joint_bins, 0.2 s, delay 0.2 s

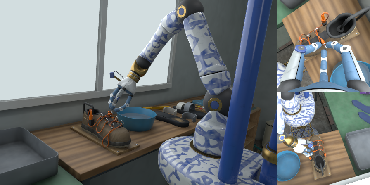R joints -6 22 -15 114 51 52 15, 506 88 141, 15 52 -84, 56 -74 -36, 16, tips 0 -16 147, 14 8 147, -14 8 146. Torso joints 499. Base. Camera -271 763 431, 67 -72 -20, -71 -69 9

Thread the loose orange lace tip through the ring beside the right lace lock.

141 136 134 124 132 140 86 29 128 128 128 128 128 128 128 128 128 128 128 128 128
